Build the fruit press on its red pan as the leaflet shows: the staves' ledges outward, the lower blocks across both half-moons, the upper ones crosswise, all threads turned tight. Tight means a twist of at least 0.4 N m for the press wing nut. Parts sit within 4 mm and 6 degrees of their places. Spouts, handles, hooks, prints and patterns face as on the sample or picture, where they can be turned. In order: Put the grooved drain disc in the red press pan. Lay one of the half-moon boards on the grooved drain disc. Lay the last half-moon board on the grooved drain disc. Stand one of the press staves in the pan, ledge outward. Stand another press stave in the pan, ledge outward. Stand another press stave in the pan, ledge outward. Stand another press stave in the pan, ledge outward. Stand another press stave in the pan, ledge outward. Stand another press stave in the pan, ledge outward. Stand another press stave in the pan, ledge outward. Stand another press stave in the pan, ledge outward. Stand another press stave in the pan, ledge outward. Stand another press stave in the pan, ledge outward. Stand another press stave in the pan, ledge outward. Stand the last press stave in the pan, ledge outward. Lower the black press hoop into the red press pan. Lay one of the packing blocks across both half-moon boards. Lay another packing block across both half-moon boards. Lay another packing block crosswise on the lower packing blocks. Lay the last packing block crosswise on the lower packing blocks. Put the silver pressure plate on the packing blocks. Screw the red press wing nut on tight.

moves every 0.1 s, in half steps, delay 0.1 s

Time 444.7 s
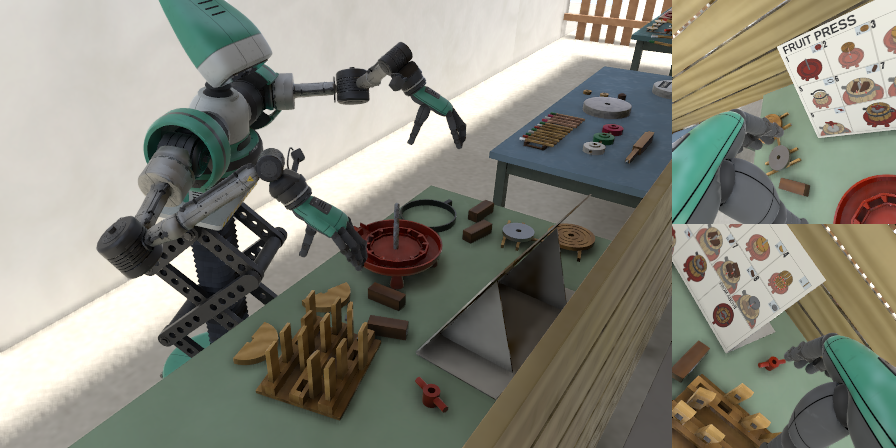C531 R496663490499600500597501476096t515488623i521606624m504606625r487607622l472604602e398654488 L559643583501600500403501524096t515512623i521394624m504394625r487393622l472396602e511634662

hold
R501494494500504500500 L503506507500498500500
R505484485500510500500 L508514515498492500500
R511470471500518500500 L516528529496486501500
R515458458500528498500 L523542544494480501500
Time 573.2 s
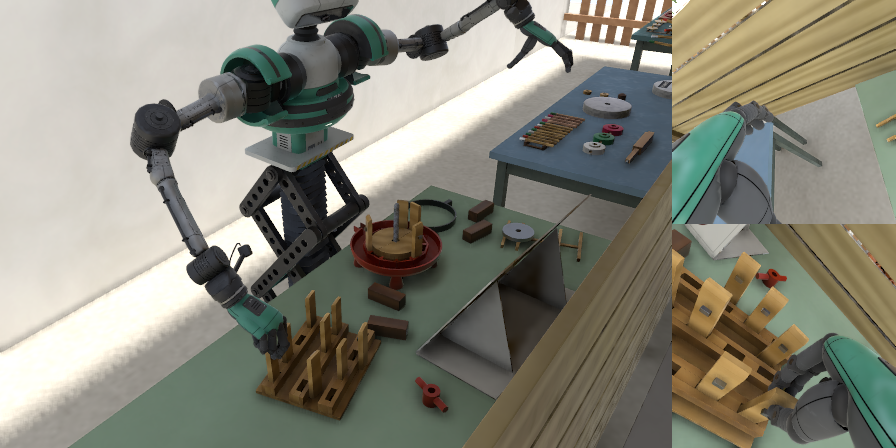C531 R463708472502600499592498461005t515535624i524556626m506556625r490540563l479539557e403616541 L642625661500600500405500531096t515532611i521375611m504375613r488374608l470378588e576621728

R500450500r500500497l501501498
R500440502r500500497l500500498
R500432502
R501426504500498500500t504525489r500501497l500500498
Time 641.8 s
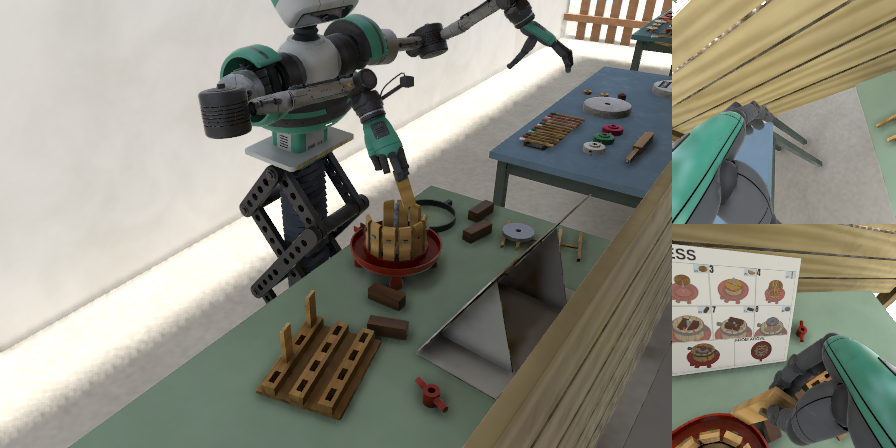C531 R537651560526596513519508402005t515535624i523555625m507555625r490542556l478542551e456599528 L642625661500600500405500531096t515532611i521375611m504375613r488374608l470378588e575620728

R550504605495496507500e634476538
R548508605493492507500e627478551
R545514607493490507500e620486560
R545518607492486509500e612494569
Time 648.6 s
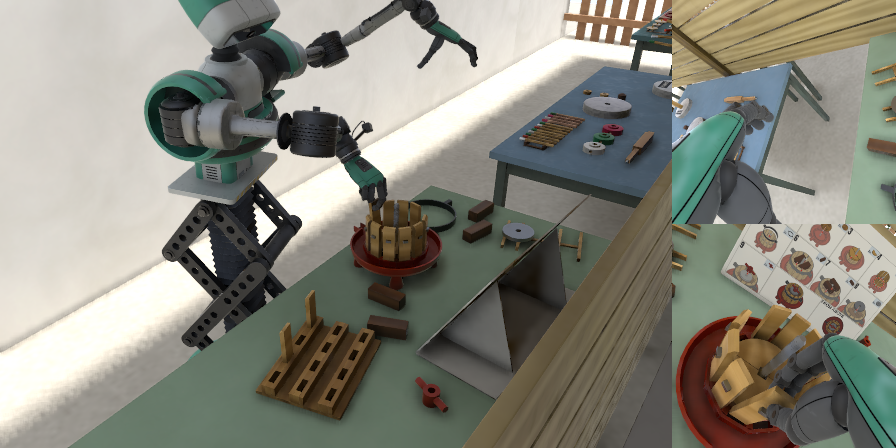C531 R522693593507600503570497429005t516535624i524556625m507555626r490543556l478542551e488616532 L580625675500600500400500498096t515532611i521375611m504375613r488374608l470378588e495620715

R496504499
R500506502500500502500
R503506507497500504500
R504504511495500505500
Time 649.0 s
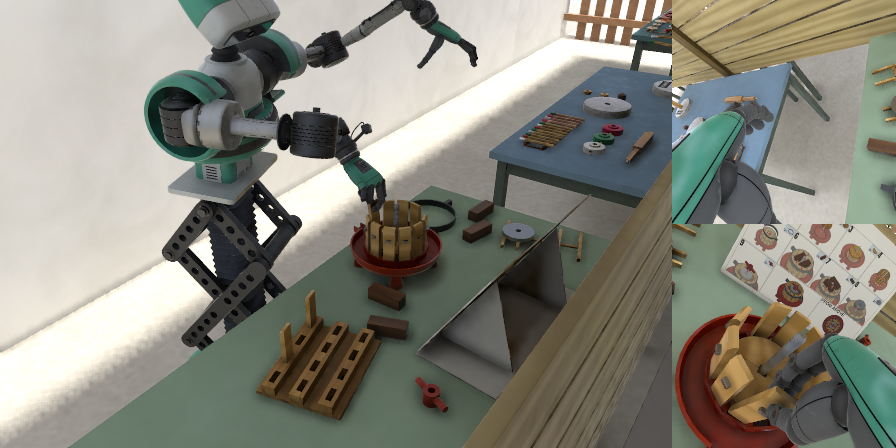C531 R521694593506600502570497429005t516535624i524556625m507555626r490543556l478542551e488616532 L580625675500600500400500498096t515532611i521375611m504375613r488374608l470378588e495620715

R504502513495500505500
R502502511495500505500
R503506507495500505500
R506510503497500506500e500514510
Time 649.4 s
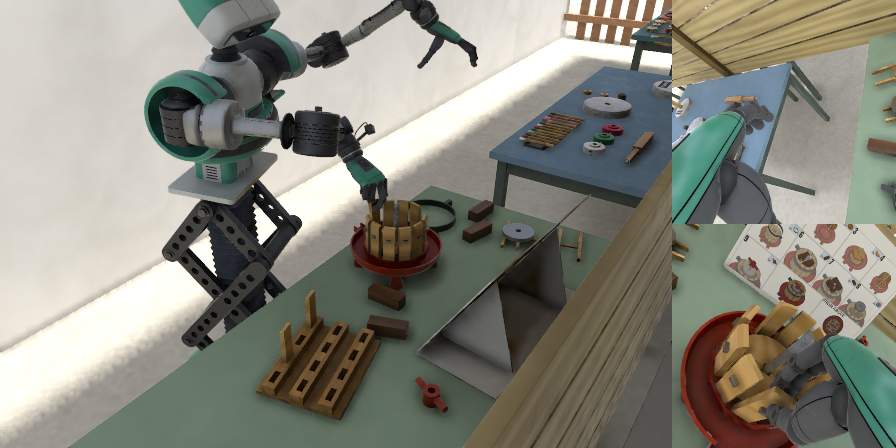C531 R522695596502600498570497429005t516535624i524556625m507555625r490543556l478542551e489617536 L580625675500600500400500498096t515532611i521375611m504375613r488374608l470378588e495620715

R506512501497500504500e499520504
R508508499497500504500e498520502
R504506499e499516504
hold
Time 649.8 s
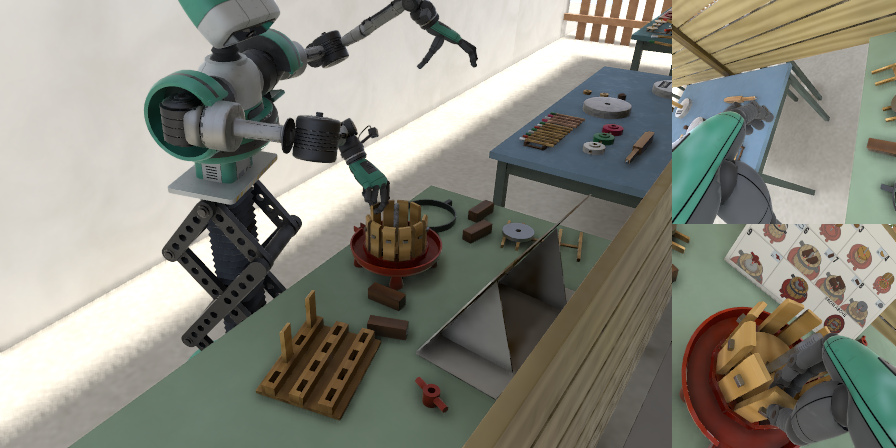C531 R524697596499600496571498429005t516535624i524556625m507555625r490543556l478542551e489621537 L580625675500600500400500498096t515532611i521375611m504375613r488374608l470378588e494620716

hold
hold
Rt500518493i499491497m499490495
R500500500t500506498i500497499m499496498
Rt500499500i500501500m500501500
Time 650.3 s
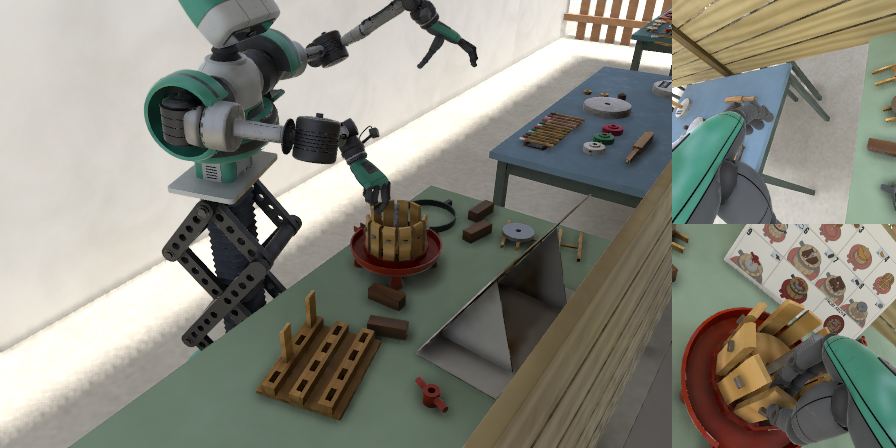C531 R524697595500600496571498429006t516535624i524556625m507555625r490543556l478542551e489621537 L580625675500600500400500498096t515532611i521375611m504375613r488374608l470378588e494620715

Rt500499500i499502500
Rt500499500i499502500m500502500
Rt500498500i500502500m500502500
Rt500495500i500506500m500507500r500499501l500499501
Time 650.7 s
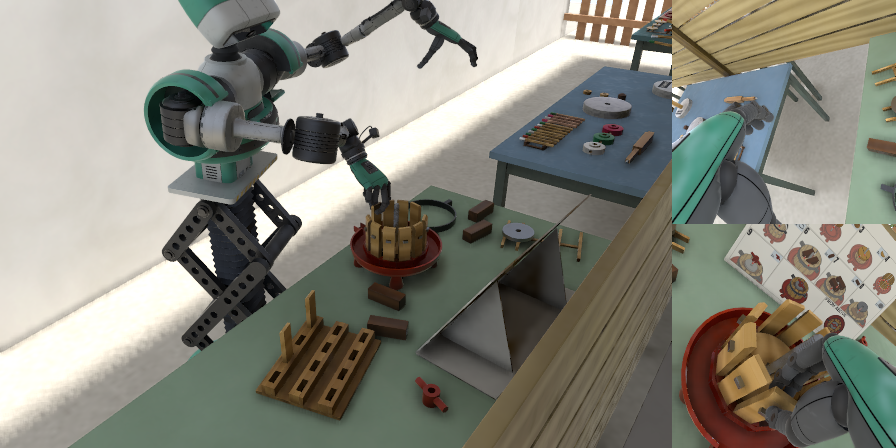C531 R524697596500600496571498429010t516532624i524558625m507557626r490543556l478542551e489621537 L580625675500600500400500498096t515532611i521375611m504375613r488374608l470378588e494620715

Rt500490500i500510500m500512500r500499502l500500503
Rt499493500i500509500r500498506l500499503
Rt499497500r500499504l501498506
Rr500499507
